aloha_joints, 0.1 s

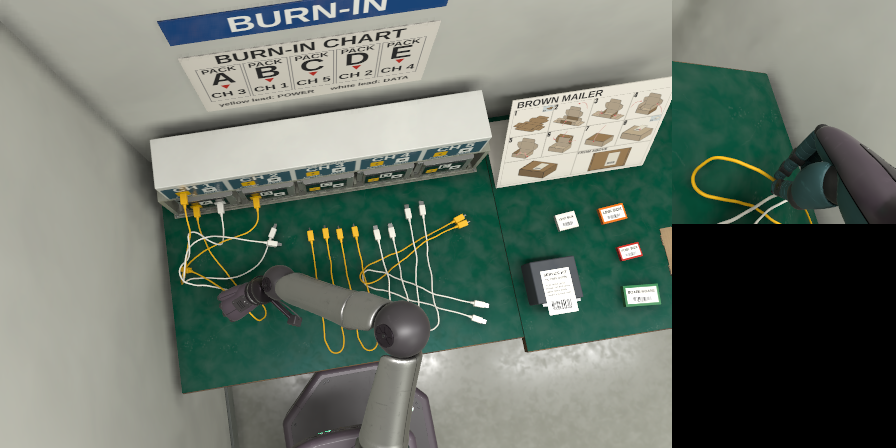R joints 17 61 46 99 5 27 -121, 488 256 100, 29 17 -94, -49 87 0, 0, tips 15 40 125, 17 54 126, 6 45 63, -10 42 56, -22 42 51. Torso joints 698. Base. Camera 363 34 1581, 18 -4 -98, -17 -99 0
[0.296, 1.059, 0.807, 1.719, 0.082, 0.480, -2.114, 0.00, 0.015, 0.040, 0.125, 0.017, 0.054, 0.126, 0.006, 0.045, 0.063, -0.010, 0.042, 0.056, -0.022, 0.042, 0.051, 0.698, 0.000, 0.000, 0.000]

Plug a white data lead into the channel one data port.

[0.381, 1.008, 0.825, 1.805, 0.075, 0.529, -2.152, 0.00, 0.017, 0.060, 0.118, 0.020, 0.033, 0.117, 0.006, 0.045, 0.062, -0.010, 0.042, 0.056, -0.021, 0.041, 0.051, 0.699, 0.000, 0.000, -0.001]
